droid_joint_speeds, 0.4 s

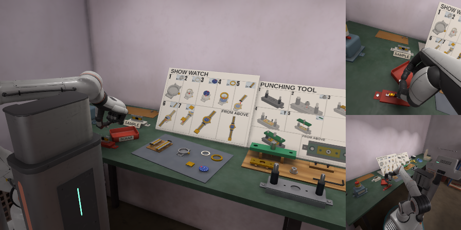R joints 114 -35 128 15 69 -44, 59 -365 78, 33 -5 -94, -6 -100 3, 0, tips 24 55 155, 27 77 157, 9 64 89, -14 61 79, -31 59 72. Torso joints 193. Base. Camera -793 345 539, 54 -77 -35, -82 -57 0

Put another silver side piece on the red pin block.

[0.27, -0.07, 0.15, 0.10, 0.24, -0.53, 1.00, 0.003, 0.001, -0.002, 0.000, 0.003, 0.001, 0.000, 0.000, 0.000, 0.000, 0.000, 0.000, 0.000, 0.000, 0.000, 0.000, 0.000, 0.000, 0.000]
